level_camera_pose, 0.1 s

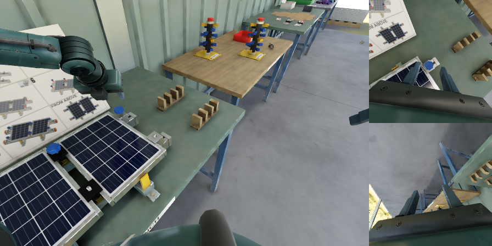R 407 246 270, 8 86 50, -99 1 13, 60. L -234 309 461, -7 82 56, 99 1 11, 50. Base. Head 8 43. Camera 507, 0 68 73, 100 0 0
R602561318508586550401501513060 L442577365493582556599501511050 B500500500 E500500

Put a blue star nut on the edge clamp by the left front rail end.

L442576365
